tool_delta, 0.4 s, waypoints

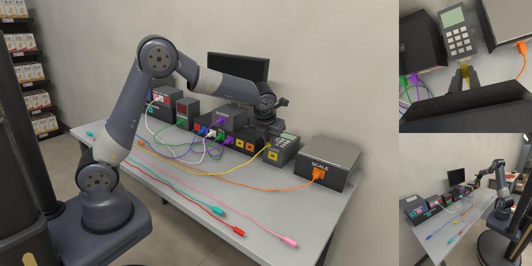R 261 427 806, 31 89 35, 74 1 -68, 17. Base. Camera 551, 0 44 90, 100 0 0

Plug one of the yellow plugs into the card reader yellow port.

R493500513500500500483 B500500500
